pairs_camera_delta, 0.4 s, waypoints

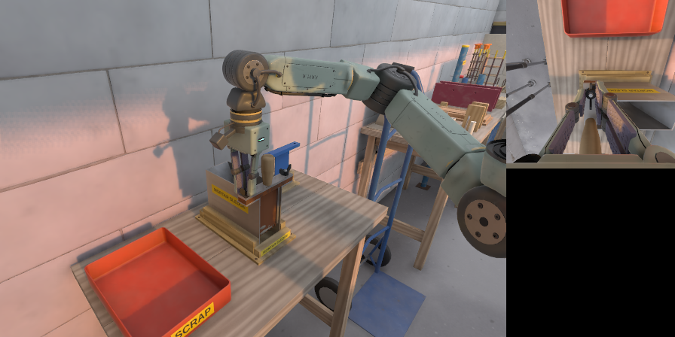R -13 38 641, 1 89 45, -70 -32 64, 15. Base. Camera 527, 0 -89 -45

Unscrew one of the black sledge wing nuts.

position x=+0 y=+0 z=+0 rotation rx=-0.1 ry=-22.5 rz=-11.4 grip=-7 | base forward=+0 left=+0 turn_left=+0.0
